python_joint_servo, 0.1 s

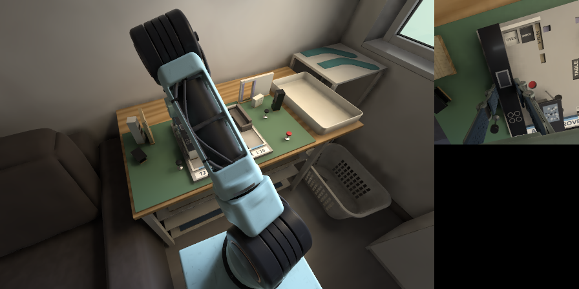R joints -16 49 -18 86 18 48 -11, 593 37 95, 0 -1 -100, 5 -100 1, 38. Torso joints 380. Base. Camera -9 108 730, 58 -22 -78, -36 -93 0
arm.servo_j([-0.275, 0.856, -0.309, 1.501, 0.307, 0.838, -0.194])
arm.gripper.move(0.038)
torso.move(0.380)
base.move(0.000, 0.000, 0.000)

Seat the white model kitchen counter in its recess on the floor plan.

arm.servo_j([-0.272, 0.866, -0.306, 1.500, 0.309, 0.830, -0.195])
arm.gripper.move(0.000)
